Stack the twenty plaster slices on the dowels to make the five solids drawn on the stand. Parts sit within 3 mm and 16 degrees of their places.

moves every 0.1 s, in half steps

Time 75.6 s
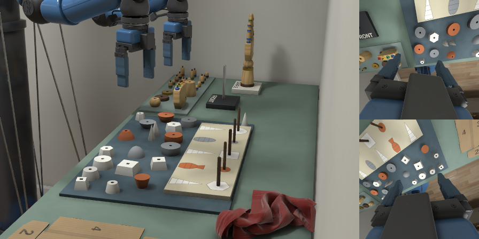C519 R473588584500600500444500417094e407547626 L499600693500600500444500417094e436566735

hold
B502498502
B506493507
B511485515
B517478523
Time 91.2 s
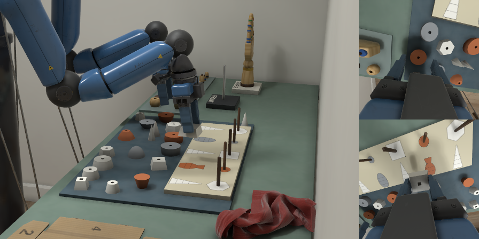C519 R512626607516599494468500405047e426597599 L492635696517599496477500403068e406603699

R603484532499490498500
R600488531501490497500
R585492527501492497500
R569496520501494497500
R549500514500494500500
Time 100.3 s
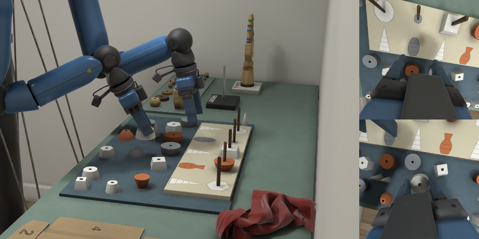C519 R481632620547588506512500401050e382603590 L512630645522597495477500403072e436601688

R590478559 L484488609
R590480559 L483488608501500497500
R590480559 L481488609
R590482559 L482488611501500497500
R590484559 L484490609501500497500
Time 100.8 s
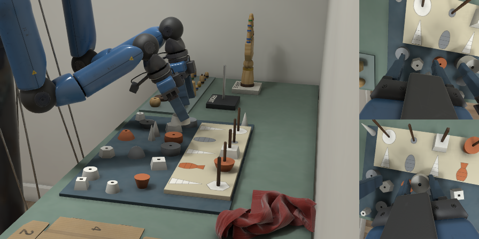C519 R504627635547588506512500401050e410601602 L508627672524597494477500403072e423603698

R590484559 L484490609501500497500
R590486559 L483492608501500497500
R590490559 L481492609501498497500
R588492560 L481494609501498497500
R584492558 L482494611501500497500
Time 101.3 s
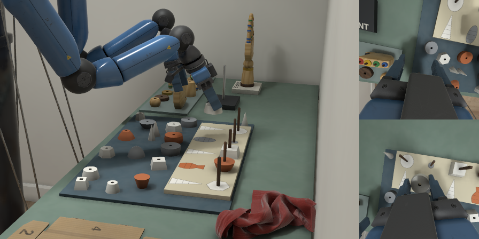C519 R531624653546588506512500401050e434591615 L503624704527596493477499403072e416603699

R576494549 L480496610501500497500
R567498543 L480496610501500497500
R553500535 L481498602501500497500
R539500525 L481500590
R527500516 L486500568
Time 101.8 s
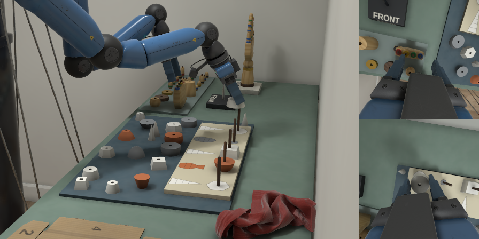C519 R548623665547588506512500401050e450577624 L497624732530595492477499403072e418603700

R515500509 L492500543502500499500
R505500504 L496500519
L499500506
R500500500
hold
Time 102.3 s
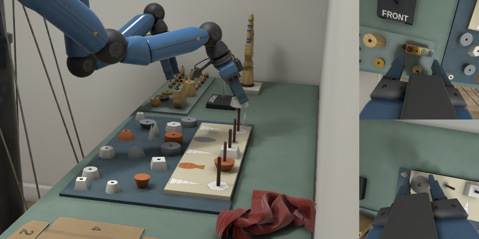C519 R550623666547588506512500401050e452574625 L496624738530595493477500403072e420603701

hold
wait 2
R502498499
R503500501
R503502501
R500506500
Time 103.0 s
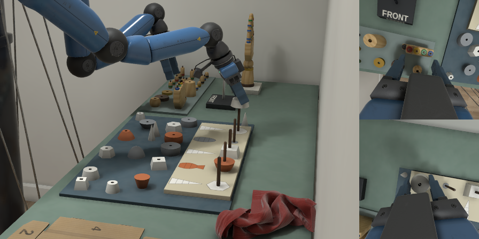C519 R551624666547588506512500401050e453574626 L496624738530595493477500403072e420603701

R500512500
R499520498
R500540500
R500564500
R502578499
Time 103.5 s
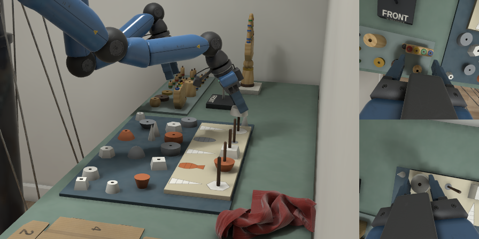C519 R551631666547588506512500401050e453573626 L496623738530595493477500403072e420603701

R503574501
R503550501
R500526500500500500516
hold
hold
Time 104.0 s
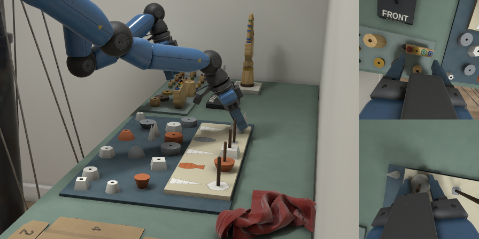C519 R551645666547588506512500401052e456569627 L496624738530595493477500403072e420603701

R500500500
hold
hold
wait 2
R492494498
R480486498500502500500
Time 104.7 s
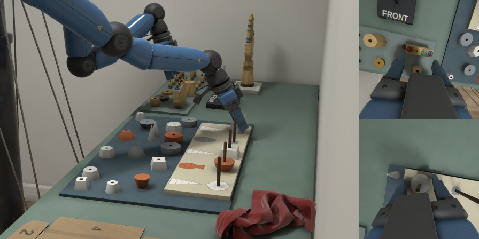C519 R550644666547588506512500401066e455571627 L496624738530595493477500403072e420603701

R460478500499504503500
R441470500499508506493
R422472504499516510500
R407474509500524514500
R401480515500528519500
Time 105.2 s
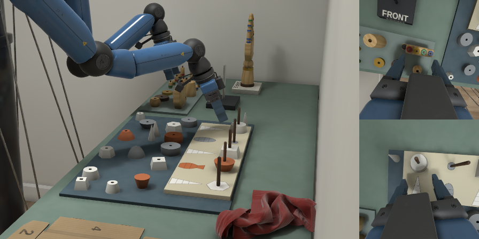C519 R533637667541591500500500400062e441584624 L496624738530595493477500403072e420603701

R399484516499530522500
R399488516502532522500
R401494515504530521500
R411498513505526518500
R426500511502522515500
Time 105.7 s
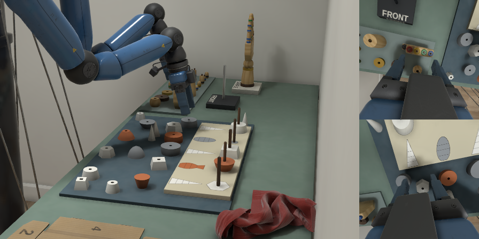C519 R506635671523597494474501404059e431589625 L496624738530595493477500403072e420603701

R446502508502516511500
R467502504502510506500
R487502501500504504500
R496502500
R500500500
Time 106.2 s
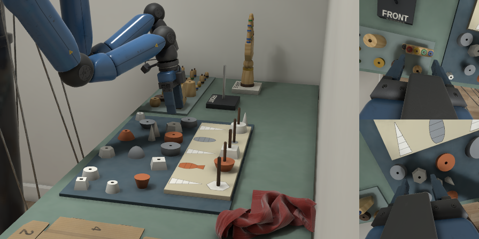C519 R498635672517598494466500406059e429590625 L496624738530595493477500403072e420603701

hold
hold
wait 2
R499510503
R499522503
R499536503
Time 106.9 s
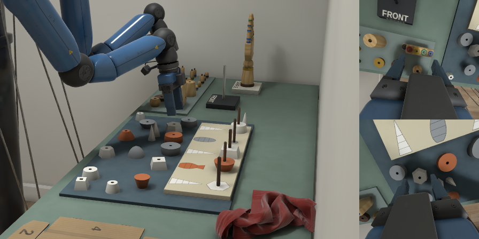C519 R498637673517598494466500406059e428590625 L496624738530595493477500403072e420603701

R501546502
R500544500
R500536500500502500494
R500526500
R500514500
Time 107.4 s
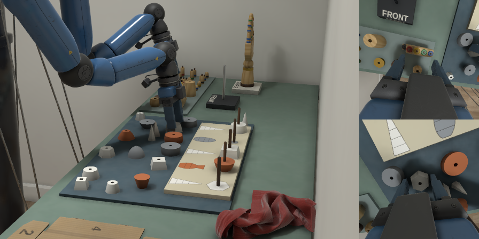C519 R498648673516598493465500406059e428591625 L496624738530595493477500403072e420603701

hold
hold
R500500500500500500494
hold
R500500500500500500494
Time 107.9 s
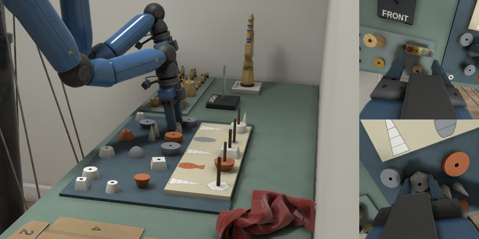C519 R498649673516598494465500406047e428591624 L496624738530595493477500403072e420603701

hold
hold
R500488500 L496500490
R501478494500500500494 L492500479
R506466475 L487500461499502503500
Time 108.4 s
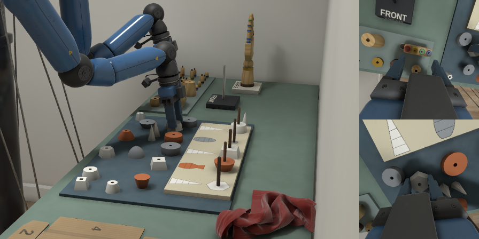C519 R499646672516598494465500406045e428591624 L495624736530595493477500403072e418603700

R511460450500498500500 L481504443500506504493
R519458424 L475508426502506506500
R524462407500498500500 L471512412502508506500
R527464400500496500500 L469516406502508506500
R526468399498496501500 L468520404502508506500
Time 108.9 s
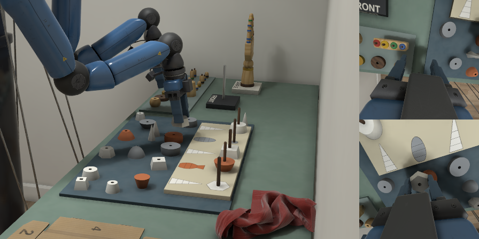C519 R504636652517598495467501405045e427594615 L489627715524597493471500404065e406602695

R526474399498496501500 L466522405500508504500
R528476397 L467522407500508504500
R526478396499498498500 L469522406502508506500
R526480396499496498500 L470522408502508506500
R526482396 L474518422500508504500
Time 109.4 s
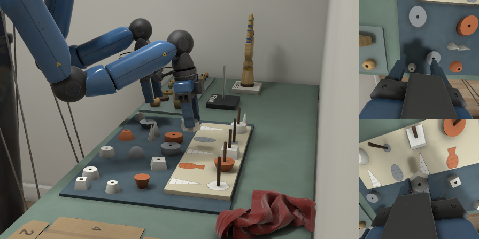C519 R511629623517598495471500404045e428596604 L480633689519598494464501407065e393600702

R526482396498496501500 L479514437500506504500
R526484396 L485510457499504503500
R528486395500498500500 L491506475
R528488395500496500500 L497502488498502501500
R528488395 L500500496
